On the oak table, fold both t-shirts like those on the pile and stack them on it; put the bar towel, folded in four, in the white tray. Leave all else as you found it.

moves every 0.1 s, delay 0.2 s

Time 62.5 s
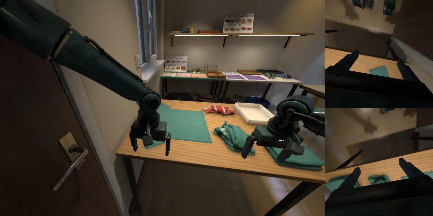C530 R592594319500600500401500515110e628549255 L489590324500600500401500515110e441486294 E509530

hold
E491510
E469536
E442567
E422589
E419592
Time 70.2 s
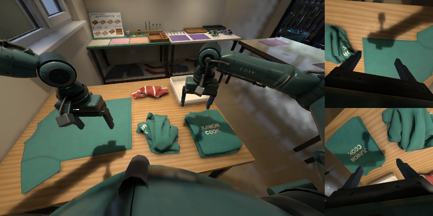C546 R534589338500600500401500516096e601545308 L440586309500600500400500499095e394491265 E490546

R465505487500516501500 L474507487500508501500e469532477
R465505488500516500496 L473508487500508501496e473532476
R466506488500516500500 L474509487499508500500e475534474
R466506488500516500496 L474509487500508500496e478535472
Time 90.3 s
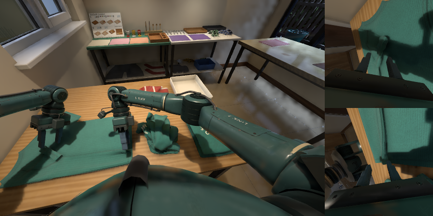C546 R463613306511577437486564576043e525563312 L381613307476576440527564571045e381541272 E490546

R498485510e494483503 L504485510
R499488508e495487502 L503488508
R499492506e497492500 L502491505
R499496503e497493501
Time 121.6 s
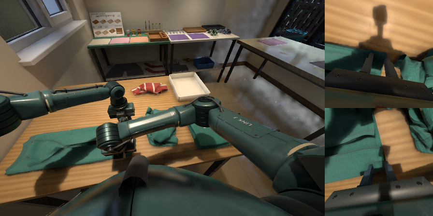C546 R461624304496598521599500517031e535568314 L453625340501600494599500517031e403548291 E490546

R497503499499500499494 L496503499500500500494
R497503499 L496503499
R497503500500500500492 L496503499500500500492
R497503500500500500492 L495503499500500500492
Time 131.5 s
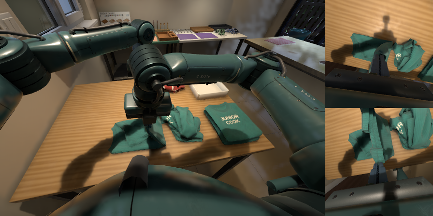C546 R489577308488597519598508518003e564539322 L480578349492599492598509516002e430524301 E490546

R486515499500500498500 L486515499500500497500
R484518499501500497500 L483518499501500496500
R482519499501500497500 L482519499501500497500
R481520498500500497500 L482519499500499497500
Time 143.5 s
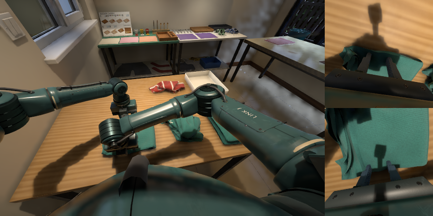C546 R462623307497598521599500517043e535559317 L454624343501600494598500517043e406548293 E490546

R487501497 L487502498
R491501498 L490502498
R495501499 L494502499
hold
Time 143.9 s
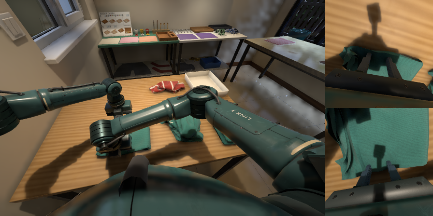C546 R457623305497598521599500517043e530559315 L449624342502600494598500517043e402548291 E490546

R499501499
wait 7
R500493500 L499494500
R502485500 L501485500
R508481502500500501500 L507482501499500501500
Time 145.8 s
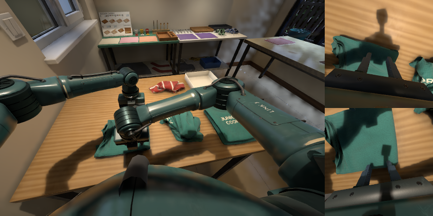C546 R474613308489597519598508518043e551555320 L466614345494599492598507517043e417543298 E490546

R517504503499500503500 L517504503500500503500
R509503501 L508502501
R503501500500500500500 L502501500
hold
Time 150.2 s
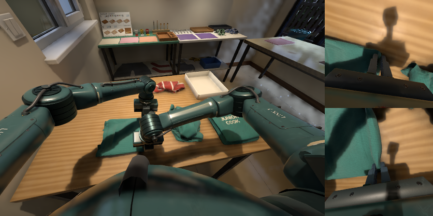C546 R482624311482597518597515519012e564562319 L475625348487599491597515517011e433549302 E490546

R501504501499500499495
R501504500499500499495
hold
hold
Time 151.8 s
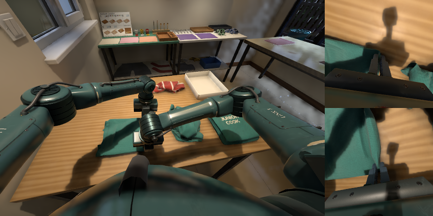C546 R482623311483597518597514518009e564561319 L475624347487599491598514517007e432549301 E490546

R492468499500501497500 L492467499500500497500e483481498
R490469499501501497500 L490469499500500497500e481481496
R487469498501500496500 L489469499501500496500e479483495
R486470498500500496500 L487470498501500496500e479486495
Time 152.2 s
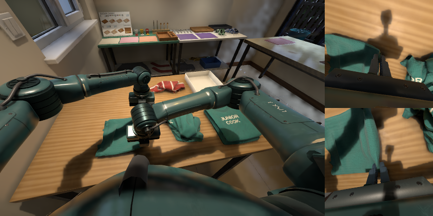C546 R480611310487597518598510518009e559554321 L473612347491599491598510517007e425543301 E490546

R485470498500501496500 L486470498500500496500
R486471498501501496500 L486471498500500496500
R487470498501500496500 L485471499500499497500
R488470499501499496500 L485470499501498497500
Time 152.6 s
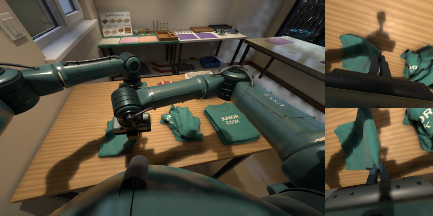C546 R474598310492598519598504517009e549547322 L468599346497600493599504517007e416536298 E490546

R489469500501498496500 L486469499501497496500e483486491
R490468501501496496500e484471497 L485468500501496495500e484483490
R490467501501496496500e486464495 L484466501501496495500e485485490
R490466502501496496500e488461493 L484466501501496496500
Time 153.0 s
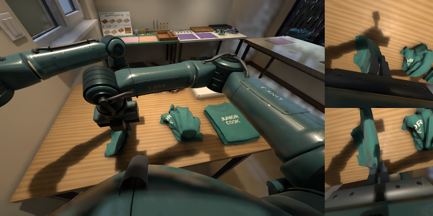C546 R469584309498598521598498519009e540538321 L461586346503600494598498520007e408531294 E490546

R492468503501495496500e488463491 L485468502501495496500
R494471504501495496500e491466490 L487471502501495496500
R496476505502495496500e493471490 L490476502501494496500
R498480506502494496500e495479492 L493480503501493495500
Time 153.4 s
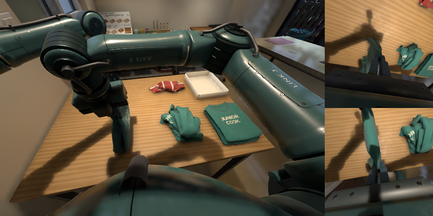C546 R465570310503597522596491525008e534522318 L454570346510599496596491526007e402524290 E490546

R501483507502491496500 L495484503502491496500
R503485508503489496500e502485495 L497486503502488496500
R506486509503488496500e506481495 L498487503503487496500
R508487511503488496500e509485497 L498487503503488496500
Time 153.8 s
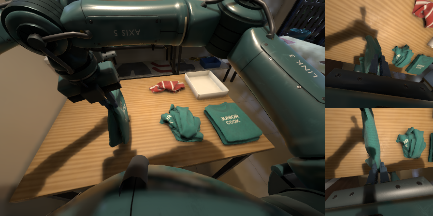C546 R464560313507596526593484534008e532512315 L451561347517599500592484536007e399521287 E490546

R511489512503488496500 L498488504503488496500
R513489513503488496500 L498490504503487496500
R513490513503488496500 L498490504503487496500
R514491513503488496500 L498490503502487496500
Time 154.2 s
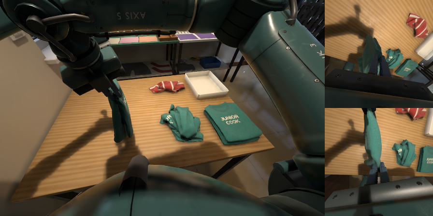C546 R467555317507595531584477550008e536506314 L450556349522597508582477552007e396520285 E490546

R514491514503488496500 L499491503502488496500
R515491515503488496500 L499493502503488496500
R515493515503488496500 L499493502503487496500
R514494514503488496500 L499493502503487496500
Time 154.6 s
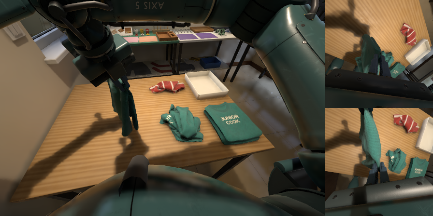C546 R473550323507593537572470563008e543504314 L449551350526595516569470566007e393519282 E490546

R512494514503488497500 L500494502503488497500
R511494515503488497500 L500495502503488497500
R511495514503488498500 L501495502504487498500e497494495
R511495515504488499500 L501495501504487499500e498492495
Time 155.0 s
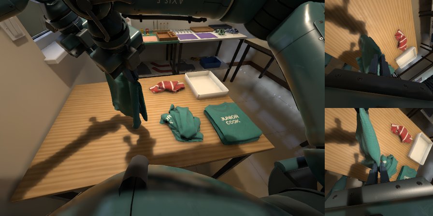C546 R479547329504591542558463573008e550504315 L449549351527593526554463576007e390519280 E490546

R510495515504488499500 L502495501503487499500
R510495515504488499500 L504495501503487499500
R510496515504488499500 L505496501504487499500
R511496515504487499500 L506496501504487499500
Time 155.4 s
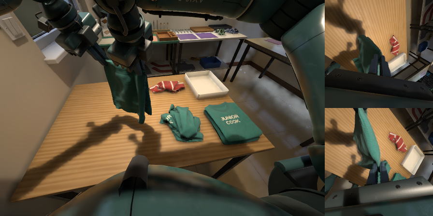C546 R484545336498588547543458580008e558504316 L449546352523591536537458583007e389516278 E490546

R511495516503487499500 L506496500504487499500
R511495516503488499500 L507496500503487499500
R510496516504488500500e520512501 L508496500503487499500
R510497516504488500500 L509496500504488500500
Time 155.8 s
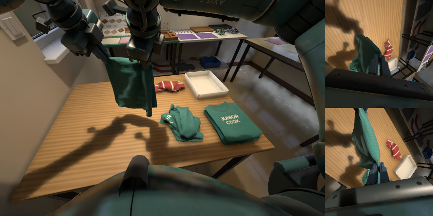C546 R488543343490586551526453584008e568506315 L452544352516588545520452586007e390514277 E490546

R511498517504488499500 L510497500504487500500
R511498517504487499500 L510498499503487499500
R511498517504487499500 L510498499504487499500
R511498516504488499500 L510498498504488499500e511490504
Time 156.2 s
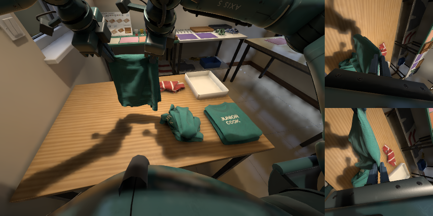C546 R493542350481583553510448585008e576511315 L456543352507585552503448585007e393511279 E490546

R509499513503491499500 L509499498503490499500e510491503
R506499510502493499500 L507499499502492499500
hold
hold
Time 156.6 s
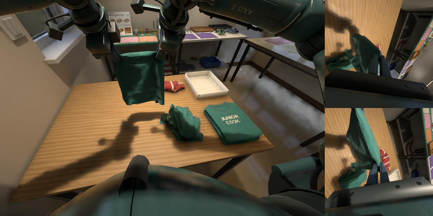C546 R497541357473580553495444583008e583515314 L460542351498582557487443581007e398507281 E490546

R500500500
hold
hold
hold
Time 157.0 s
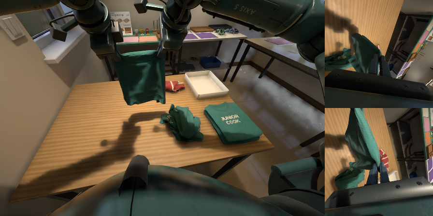C546 R498541358471580553492443582008e584515314 L461542351497582558484443580007e399506282 E490546

hold
hold
hold
hold
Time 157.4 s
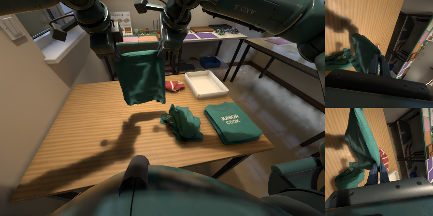C546 R498541358471580553492443582008e584515314 L461542351497582558484443580007e399506282 E490546

hold
hold
hold
hold
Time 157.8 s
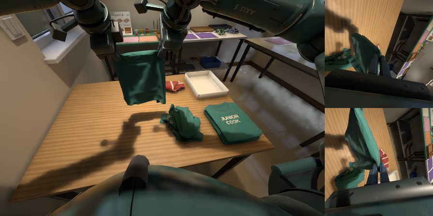C546 R498541358471580553492443582008e584515314 L461542351497582557484443580007e399506282 E490546

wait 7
B499498500
B499494500
B498491500
B498488500
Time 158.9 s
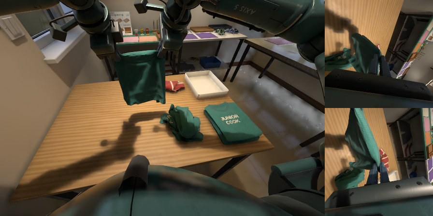C546 R498541358472580553492443582008e584515314 L461542351497582557484443580007e399506282 E490546

B497485500
B496482500
B496480500
B495477500
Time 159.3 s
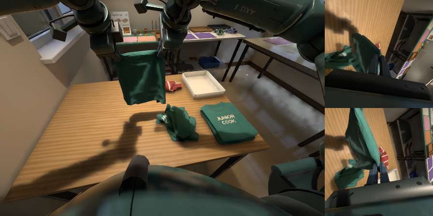C546 R498541358472580553492443582008e583515314 L461542351497582557484443580007e398506282 E490546

B495474500
B494472500
B494470500
B493468500
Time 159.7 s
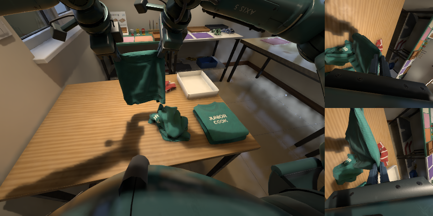C546 R498541358472580553492443582008e583515314 L461542351497582558484443580007e397506282 E490546

B493467500
B493466500
B493464500
B492462500
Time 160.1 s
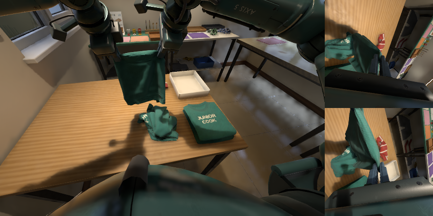C546 R498541358471580553492443582008e582515314 L461542351497582558484443580007e397506282 E490546

B492462500
B492462500
B492461500
B492461500
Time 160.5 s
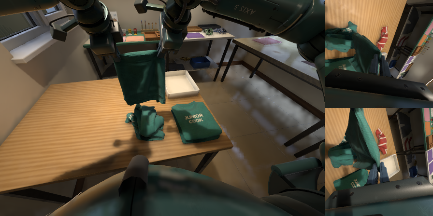C546 R498541358471580553492443582008e582515314 L461542351497582558484443580007e397506282 E490546

B492461500
B492462500
B492463501
B492464501
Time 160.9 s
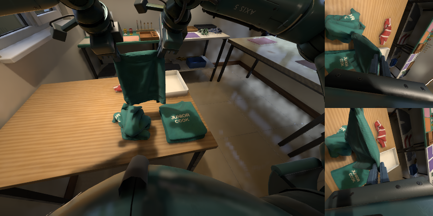C546 R498541358471580553492443582008e582515314 L461542351497582558484443580007e397506282 E490546

B493465500
B493466499
B493468500
B494470500
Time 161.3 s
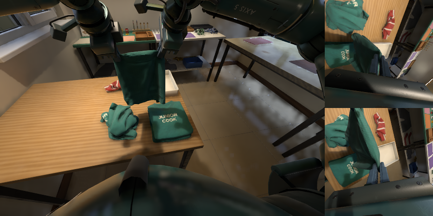C546 R498541358471580553492443582008e582515314 L461542351497582558484443580007e397506282 E490546

B495472500
B495474500
B495477500
B495479500
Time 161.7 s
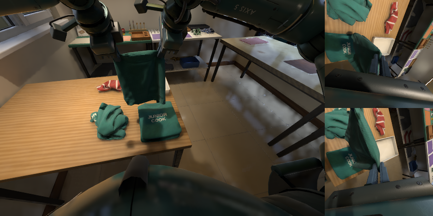C546 R498541358471580553492443582008e583515314 L461542351497582557484443580007e397506282 E490546

B496482500
B497485500
B498488500
B498491500
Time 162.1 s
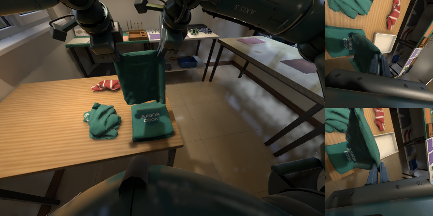C546 R498541358471580553492443582008e583515314 L461542351497582558484443580007e398506282 E490546

B498494500
B499497500
hold
hold
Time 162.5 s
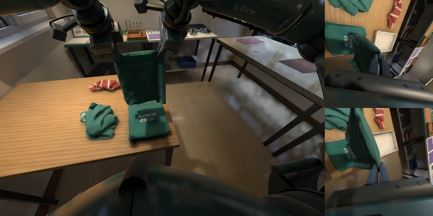C546 R498541358471580553492443582008e584515314 L461542351497582558484443580007e399506282 E490546

hold
hold
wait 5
R498500507 L498500506
R496501515 L496500513500499500500
